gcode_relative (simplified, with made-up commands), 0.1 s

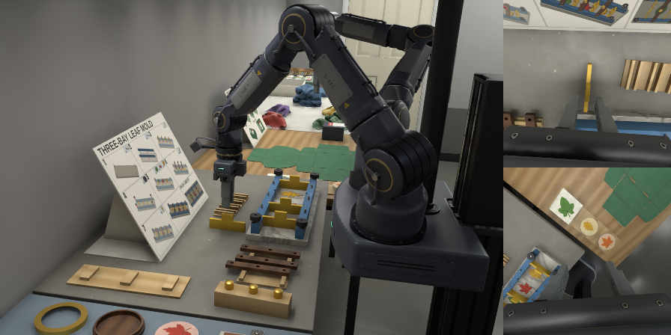R 242 -563 312, 0 0 -100, -71 -71 0, 57. L 453 -18 85, 0 0 -100, -6 -100 0, 24. Base. Camera 187 1147 570, 16 -94 -31, -98 -18 3

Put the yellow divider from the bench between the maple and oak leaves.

T2 G91 G1 X0.1 Y-0.1 Z-1.8
